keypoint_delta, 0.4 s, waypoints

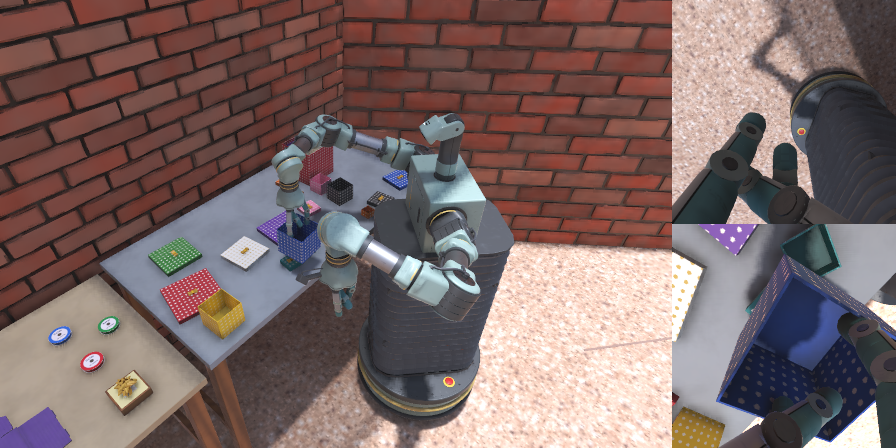R -153 939 1123, 0 100 0, 83 0 -56, 71, tips 0 34 130, 44 25 155, -41 23 156. L 1 850 708, 0 100 0, -75 0 66, 32, tips 0 -34 130, 16 -14 157, -15 -7 155. Base. Camera 1936, 0 64 77, 100 1 0

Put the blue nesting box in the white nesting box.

R499501498481500513519500488t500500500i519503497m483501498 L498501498497501503504501497t500500500i500500500m500500500
